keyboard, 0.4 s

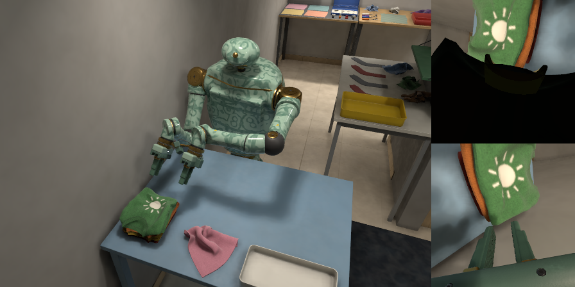R -277 912 1014, -37 76 -54, -27 -64 -72, 24. L -147 911 957, -38 77 -51, 34 63 70, 24. Base. Camera 1072, -1 60 80, 100 2 0

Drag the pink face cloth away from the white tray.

L> d28 s26 k1 e7 l9
